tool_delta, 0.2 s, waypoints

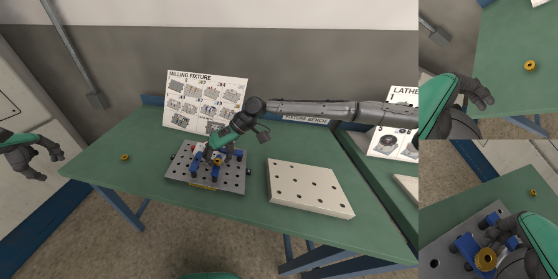R 36 386 327, 1 100 -1, -99 1 -15, 39, tips 14 20 124, 24 73 125, 6 74 126, -10 41 66, -21 39 60. L -430 302 236, 0 100 0, 20 0 -98, 50, tips 15 -15 125, 23 -79 126, 6 -79 125, -10 -40 66, -21 -39 60. Base. Head -2 35. Camera 472, 0 66 75, 100 0 0

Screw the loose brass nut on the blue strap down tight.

R498501499501499395499t500500500i500500501m500500500r500500498l500500500 L500500500499500500499t500500500i500500500m500499500r500501500l501500499 B500500500
